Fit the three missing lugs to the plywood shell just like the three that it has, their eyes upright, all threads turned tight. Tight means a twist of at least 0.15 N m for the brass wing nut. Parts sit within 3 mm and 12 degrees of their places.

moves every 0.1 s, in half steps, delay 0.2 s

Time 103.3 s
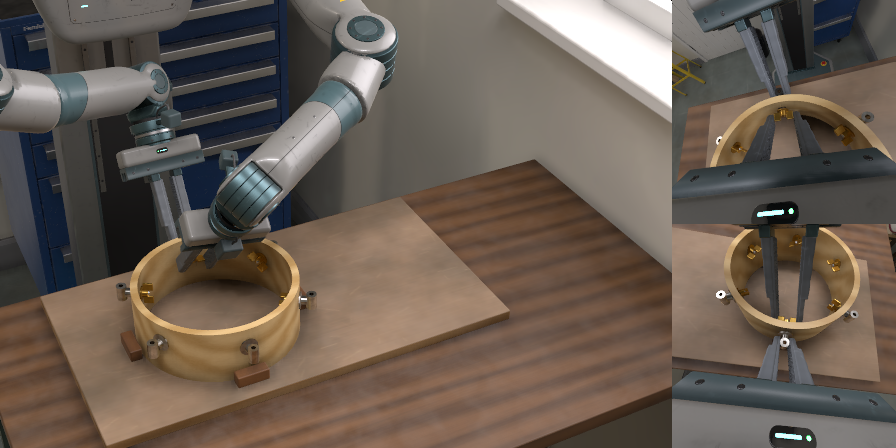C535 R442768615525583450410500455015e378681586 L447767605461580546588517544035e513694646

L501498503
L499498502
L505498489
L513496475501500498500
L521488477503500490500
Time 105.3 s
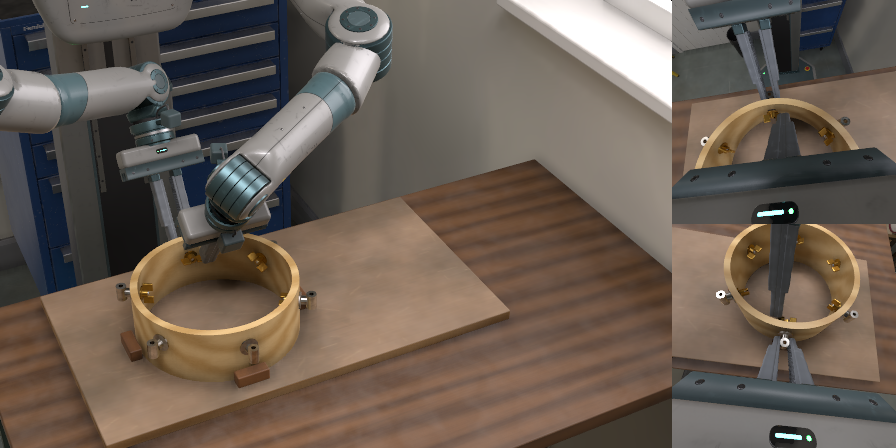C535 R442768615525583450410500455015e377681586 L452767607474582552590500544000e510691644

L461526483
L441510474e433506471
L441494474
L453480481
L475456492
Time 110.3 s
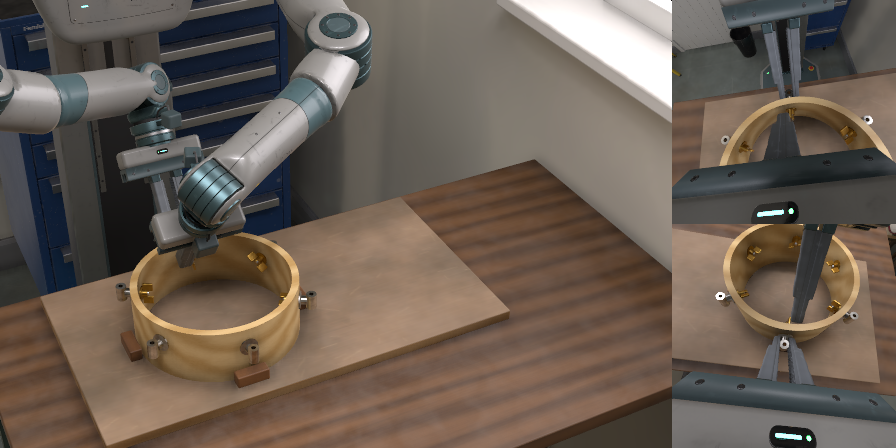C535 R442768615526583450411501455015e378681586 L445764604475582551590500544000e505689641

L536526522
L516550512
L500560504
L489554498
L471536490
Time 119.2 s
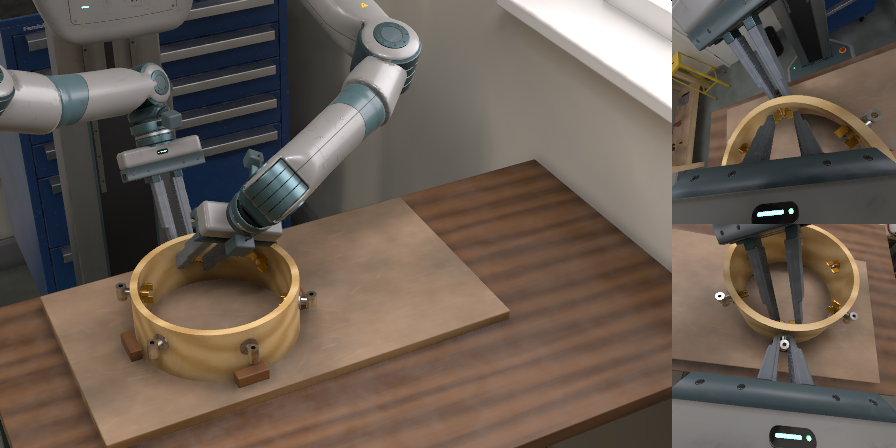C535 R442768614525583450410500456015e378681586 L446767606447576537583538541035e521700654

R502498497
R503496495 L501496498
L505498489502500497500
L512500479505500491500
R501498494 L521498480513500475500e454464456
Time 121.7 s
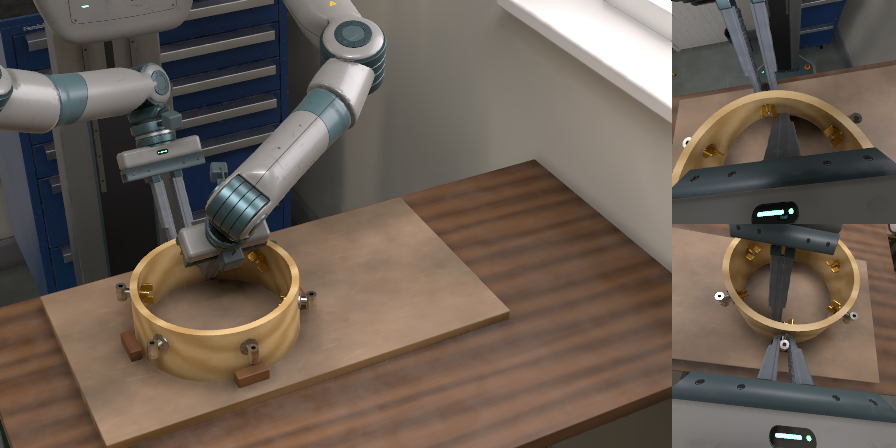C535 R442768614525583450410500456015e377681586 L451773607475582552590500544000e508694644

hold
hold
L487506499
L485506498
L483506497
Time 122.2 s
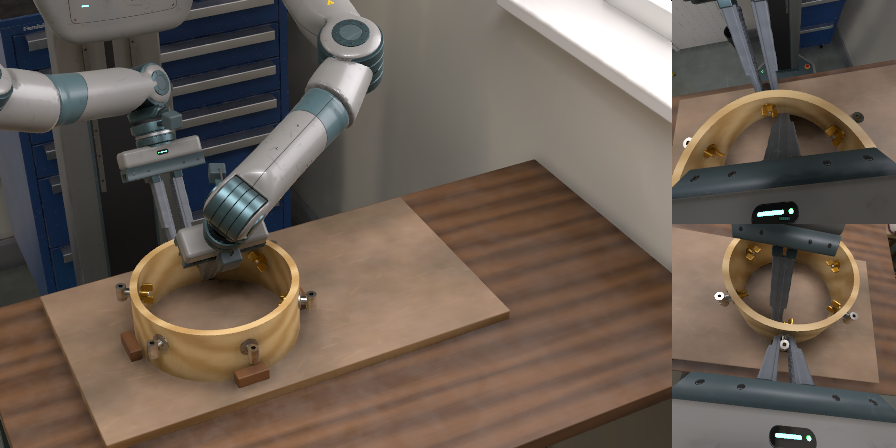C535 R442768614524583450410500456015e377681586 L451773607475582552590500544000e507694644

L483506497
hold
hold
hold
hold
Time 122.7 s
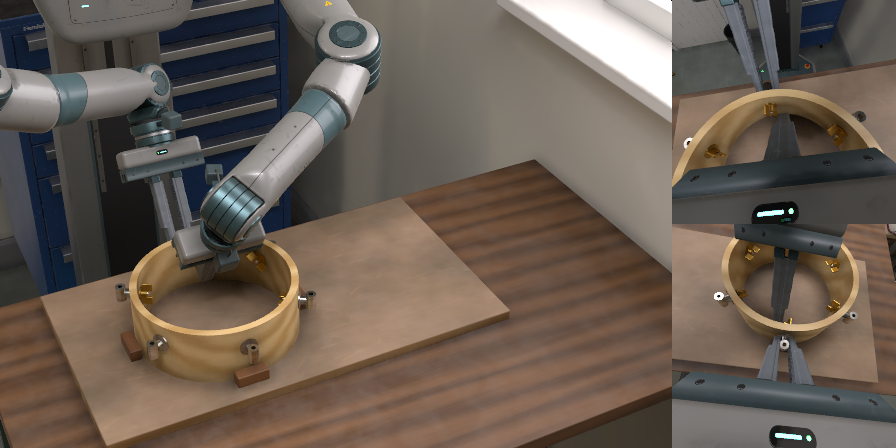C535 R441768614524583450410499456015e377681586 L450774607475582552590500544000e507694643

hold
R507496497 L485504498
L482506496
L478506494
L478506494
L480506495
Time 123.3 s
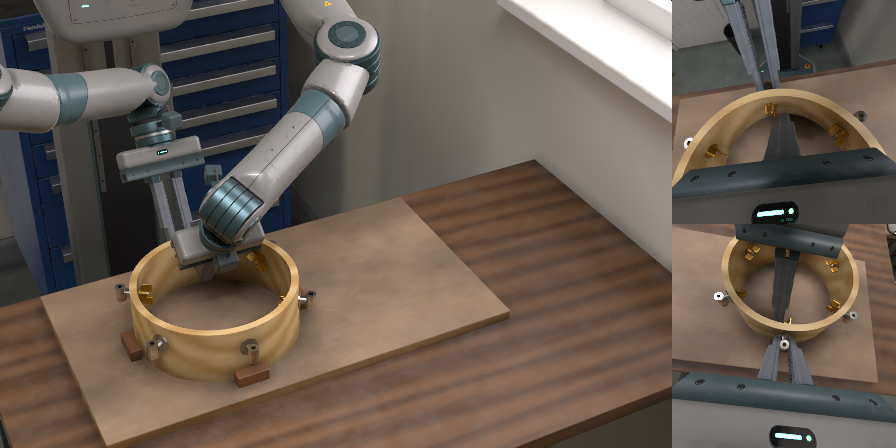C535 R441768614524583450410499456015e377681586 L450774607476582552590499543000e506695643

L482504496
hold
hold
hold
R508496502 L491500499499500502500
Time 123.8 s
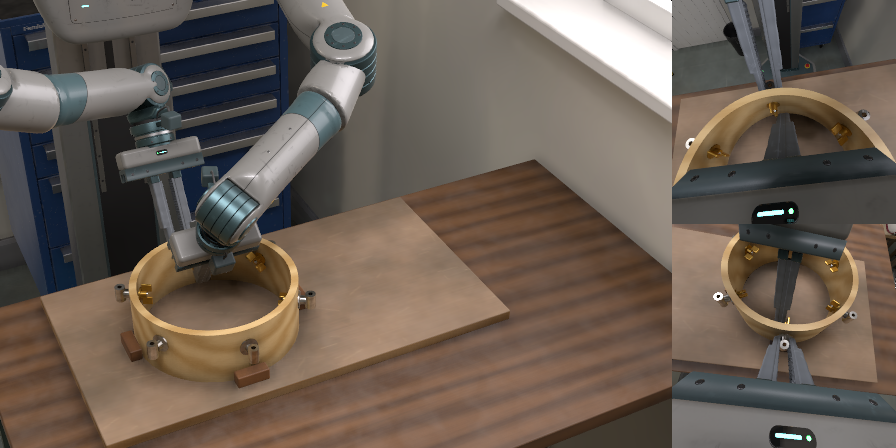C535 R441768614524583450410499456015e377681586 L449774606476582552590499543000e505695642

R507496504 L497498501
L503498502
R506496506499500497512 L510496499
R504494505 L514496488498498499500
R503492507 L518496474
R498490508501500498500 L517496473498496496500
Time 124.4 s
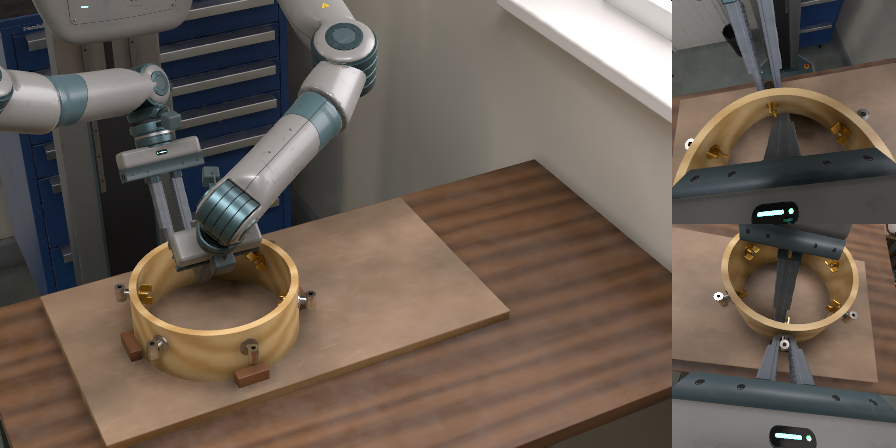C535 R442768614524583449410500456027e378681586 L450774606476582552590500543000e506695643

R493482512e496484495 L512494477496488495500
R492466514504502498500e493476496 L508490479491472488500
R490450513509506496505e475462487 L508488475486456480500
R487440490521514492500e433452480 L505486468483442478500e547468515
R484440465532522489500e386446473 L504488463481434477500
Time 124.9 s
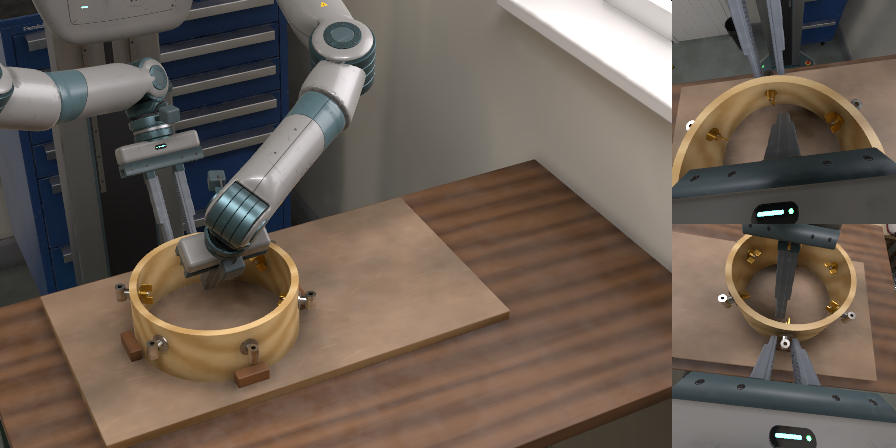C535 R441764616525583450410501456027e377678586 L453773601475584548586497551000e507692643

R483444436541528487500e360442476 L501490461482430480500
R484450422544530485500e355448484 L497490458482428484500
R486458415546530486500 L494492459482428487500
R488464411545532488500 L494490459482426491500
R490472409544532489500 L493488461484426495500
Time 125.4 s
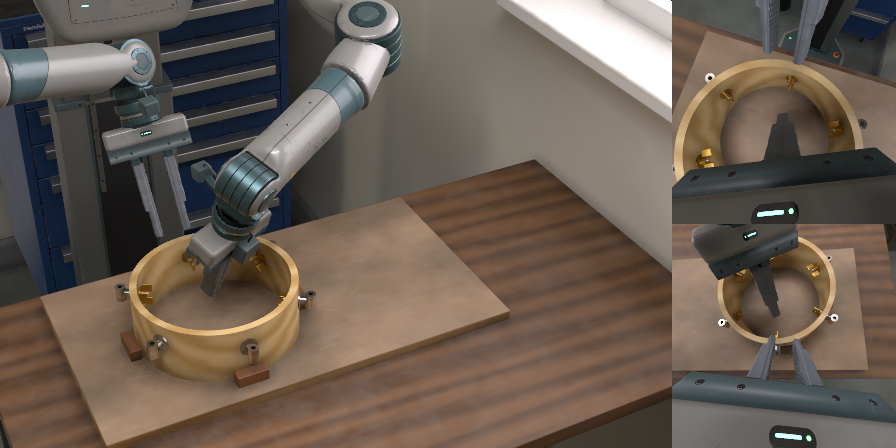C535 R438754606525591467405516474032e353667582 L453772593472593524553494585000e517687647

R488478408545532492500 L490488463484426500500e533488522
R489486407544532494500 L490486463485426502500e530488520
R488490404545534495500 L485484463484426507500e526490518
R490498405544534496500 L484484465486426512500e525496517
R490502405543534498500 L482480468486428515500
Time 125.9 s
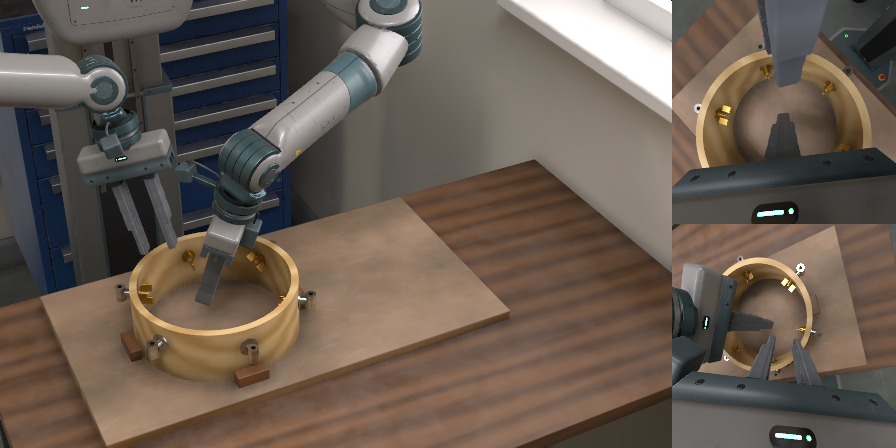C535 R436749587525596492403526503032e336666582 L452770584469595498504504600000e524683651

R491508408544532501500 L481478470486428519500
R491514408545532504500 L479478473487428522500
R495518408544532505500 L476480474486430527500
R496524411542532507500 L475482476487432529500
R499528417539530509500 L475486476487438532500
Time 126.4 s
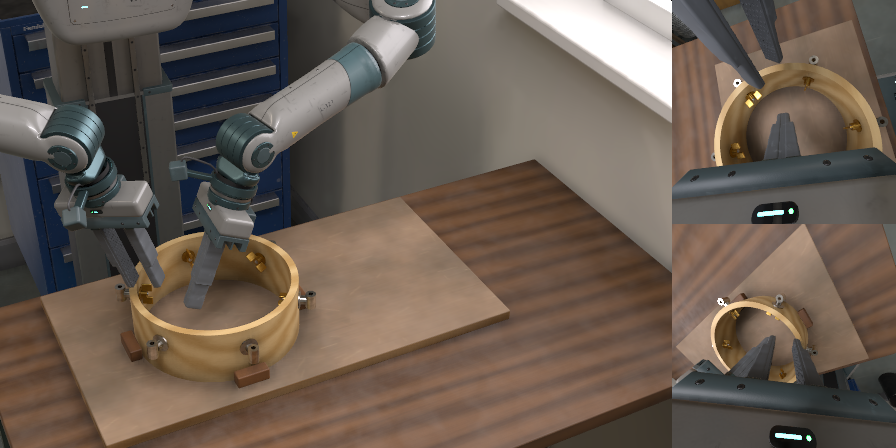C535 R434751567526595517407519533032e338672582 L448766577467590472453510588000e529684655

R501532426536528510500 L476492478489442533500
R502530443528522508500 L481498481490452529500
R505530461517514506500 L486500484494464522500
R504522479 L489500491494478513500
L493498496498488508500
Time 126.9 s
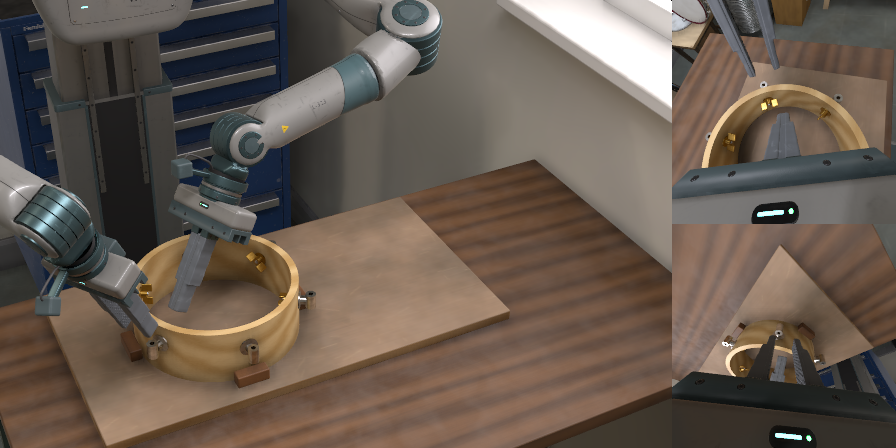C535 R434757551526589537415502553032e356680583 L443765572465580451421503561000e530696660

L497500501
hold
hold
hold
hold
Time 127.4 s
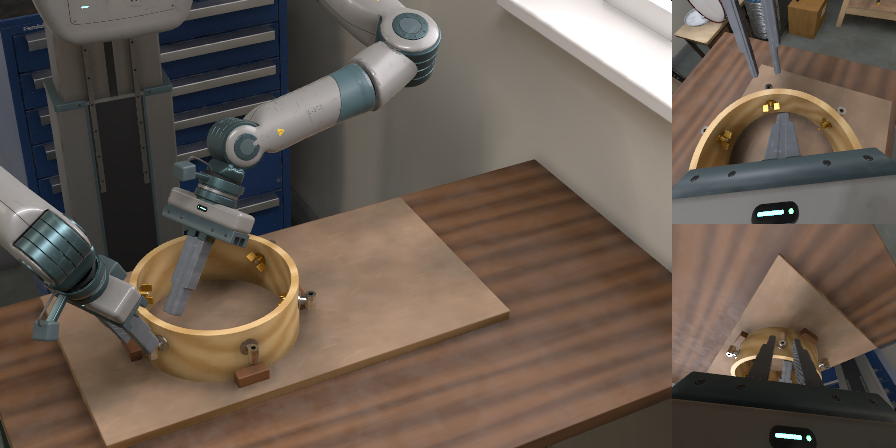C535 R435759549525589538416500554032e359681583 L443765571465578447416500555000e530699661

hold
hold
R500498504
hold
hold
R501498503
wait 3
R505516510 L497498498
R512534519 L494498494
R516546524 L490500489
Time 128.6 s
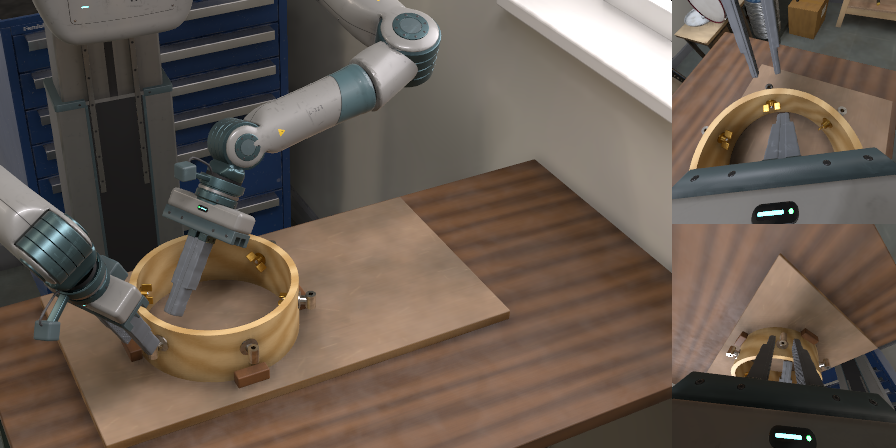C535 R435759549525589538416500554032e359681583 L443765571465578447416500555000e530699661

R514544523 L488500486498498499500
R510534518 L487498483
R506522513 L487498483
R504512509 L489498487500500500500
L492498493
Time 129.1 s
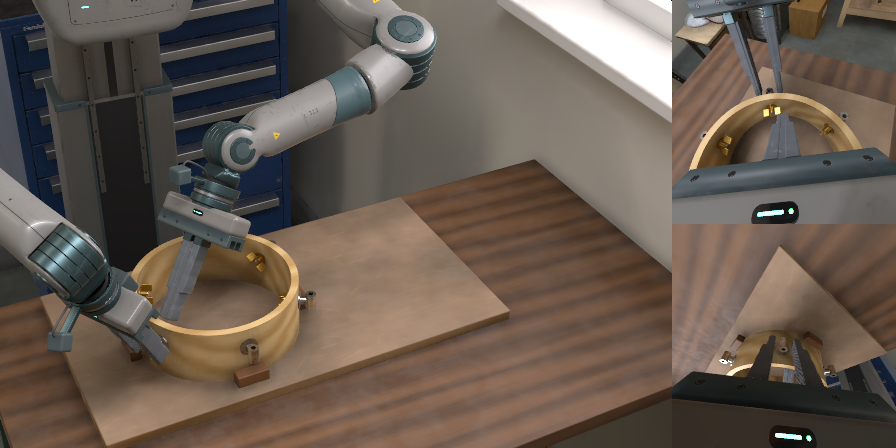C535 R438767552525589538416500554032e361686584 L441765568466577447416500554000e527699658

hold
hold
hold
R498496503500500500468
hold
hold
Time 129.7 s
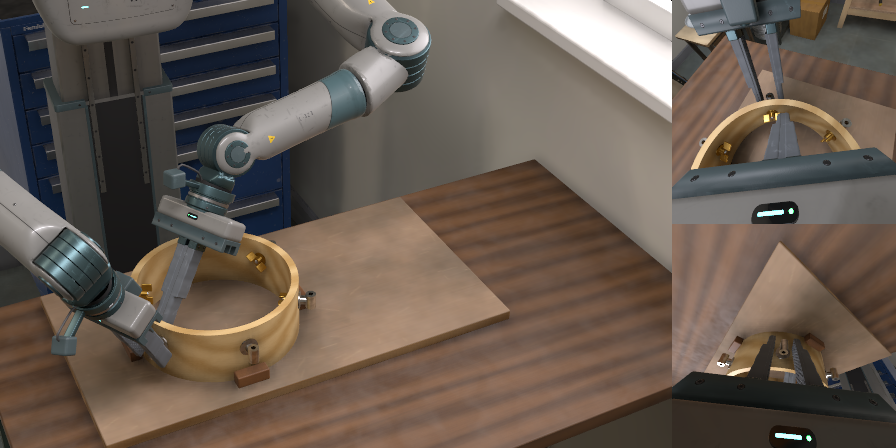C535 R438769553525589538416500554031e361687584 L440765566466577447416500554000e526699657

hold
L499498502
hold
L498504503
L498510503e495500497
L498516503
L499516502
L501518503
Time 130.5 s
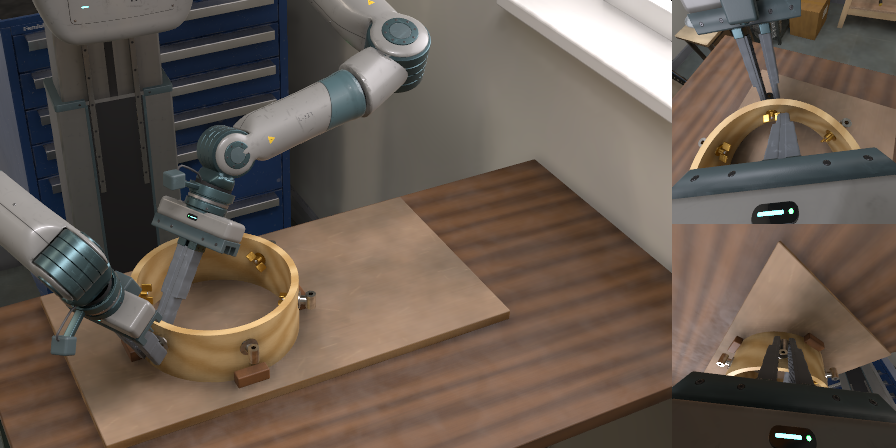C535 R438769553525589538416500554015e361686584 L439766566466577447416500554000e526699657

hold
hold
L500514504
hold
hold
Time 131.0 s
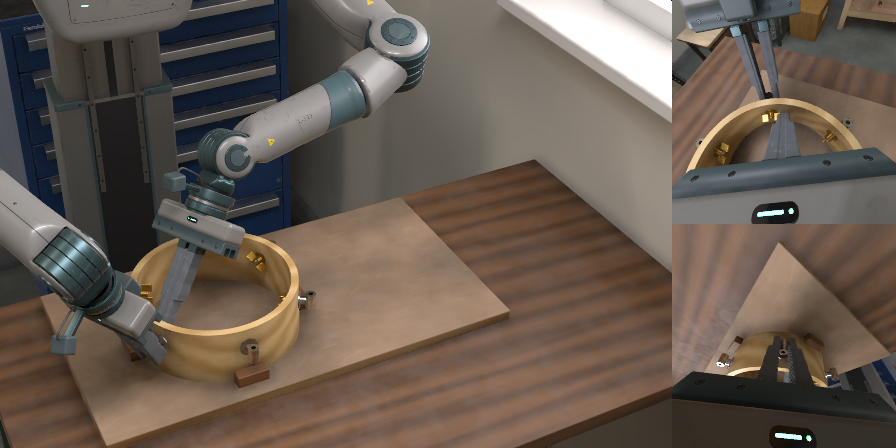C535 R438769553525589538416500554015e361686584 L439767566465577446416501554000e526700658

L500506504501500498500
L501498505500500500500
L508498517
L517498527
L525502524502500501500
L529500513503500502540
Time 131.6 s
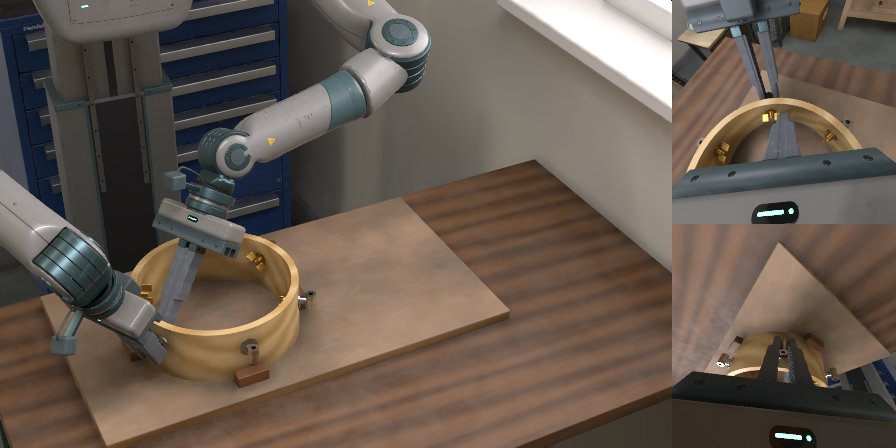C535 R438769553525589538416500554015e361686584 L440767567465576445416501554000e527700659

L529502499505500503540
L527504491505500503540
L520504491505500503516
L513502494
hold
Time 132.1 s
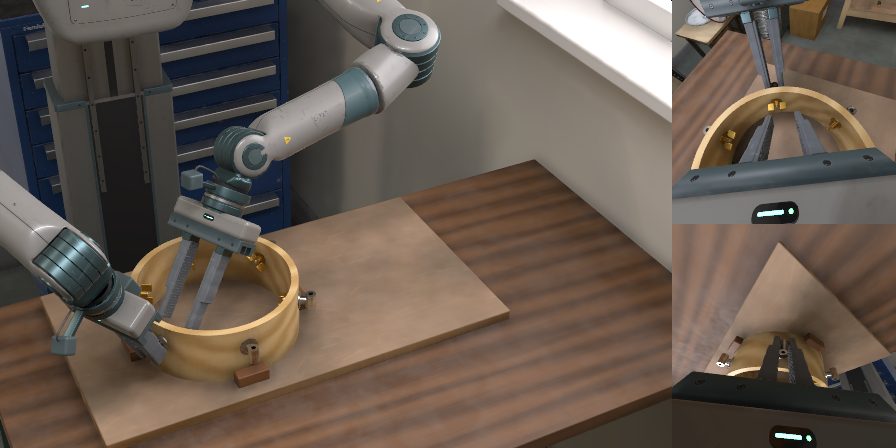C535 R438769553525589538416500554015e361686584 L445767568464577447416498554047e530699661

hold
hold
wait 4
L490498489498500499500
L483498478498500496500
L481498474
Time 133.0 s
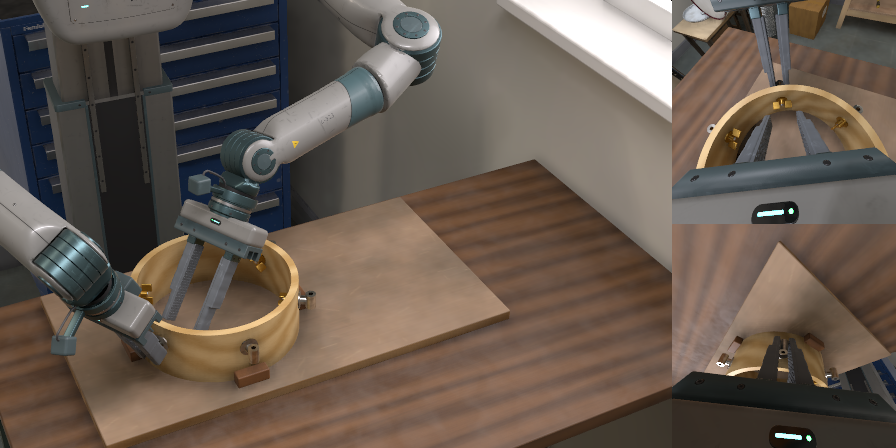C535 R438769553525589538416500554015e361686584 L447768567464578448416497554046e530698661

L485498479
hold
hold
L499498502
L499498502500500500460
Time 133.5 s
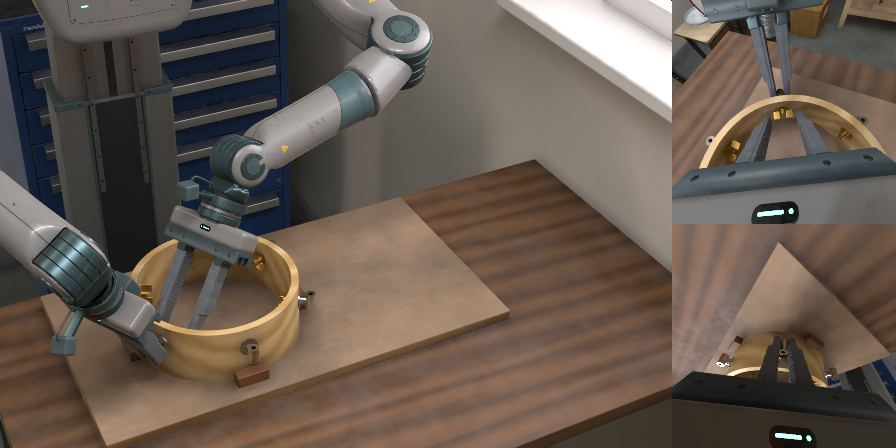C535 R438769553525589538416500554015e361686584 L444768563465578448416499554046e526698657

L499498502500500500460
L499498502500500500465
hold
L499498502498500499500
L499500502494500491500
L501500503488500481500
L501500503482500472500e484504488
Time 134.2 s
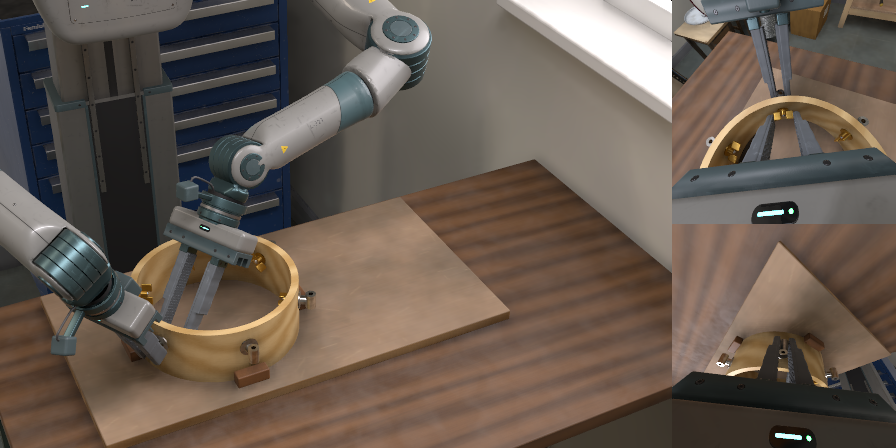C535 R438769553525589538416500554015e361686584 L444768563465578448416499554035e526698657

L501498503482500472500
L499498502486500480500
hold
hold
hold
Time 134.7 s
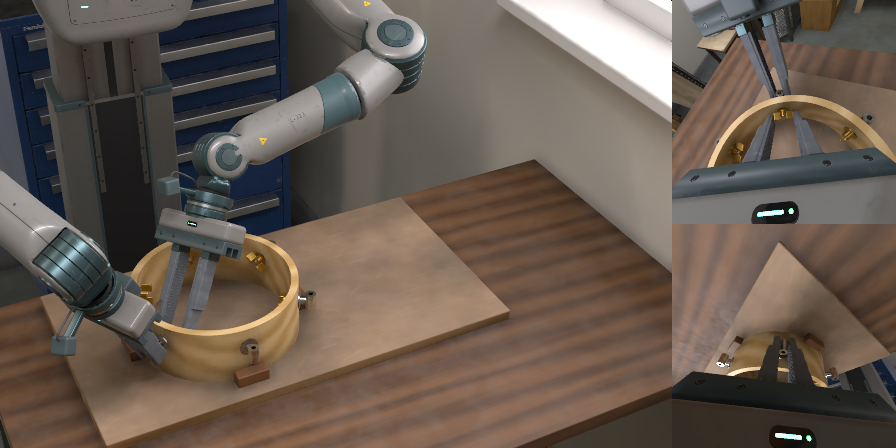C535 R438769553525589538416500554015e361686584 L444768562477576439417518553035e524699656

hold
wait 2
L501498503495500490500
R501496505 L501498503488500481500
L501498503483500473500
L499498502482500472500
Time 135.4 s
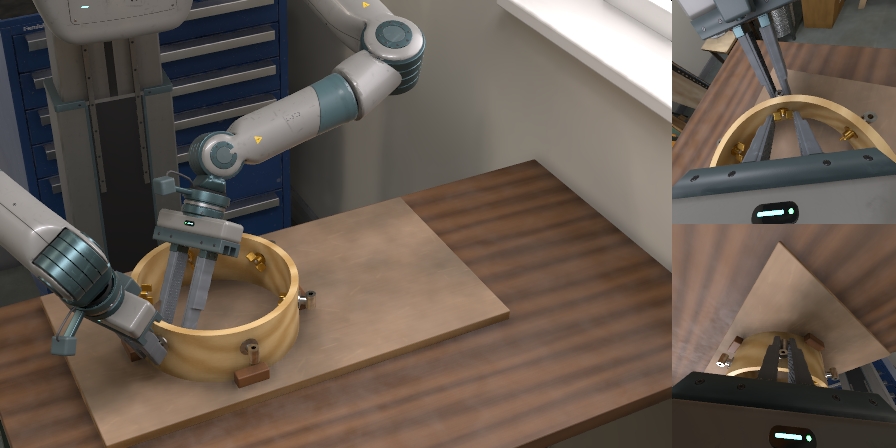C535 R438769553525589538416500554015e361686584 L444768562481575437418523552035e523700656

L499498502
R501496505500500500500 L499498502493500489511
hold
L500496504
hold
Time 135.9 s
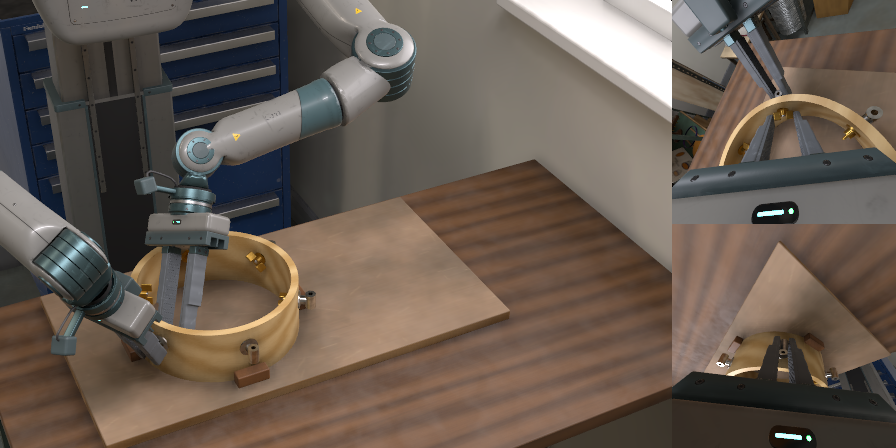C535 R438769553525589538416500554015e361686584 L444768562491572431422537550046e520702654

L503496507
L510498515502500504500
L513500524506500509500
L508498533517502527500
L495492535526502542500e542478523
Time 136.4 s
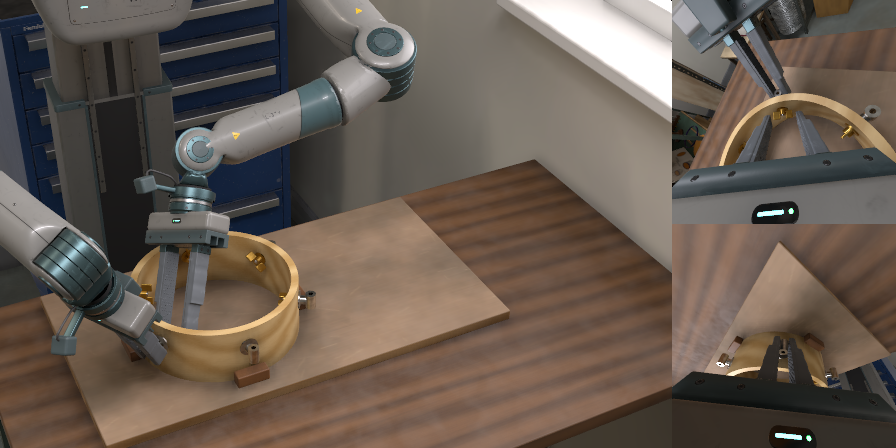C535 R438769553525589538416500554015e361686584 L445768564490573432421536550046e522702655

L483484532531500549500
L474480524529500545460
L474484512521500531460
L478488498511500516460
L484494488
